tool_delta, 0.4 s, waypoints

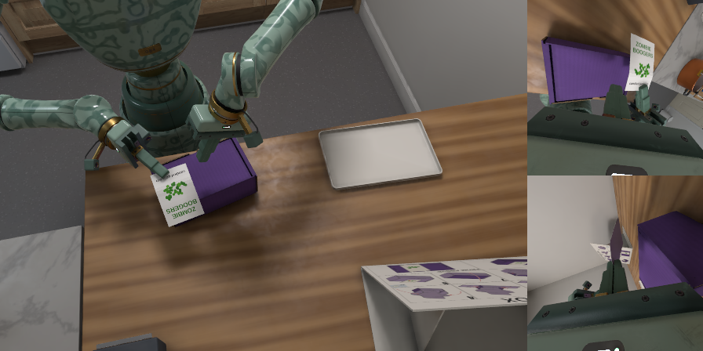R -222 736 444, 77 15 -63, -6 99 16, 0. L -136 714 472, -43 88 -20, -79 -48 -39, 0. Base. Camera 876, -1 86 51, 100 2 0

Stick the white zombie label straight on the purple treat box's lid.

R436530474501494498501 L501501501500500500501 B500500500
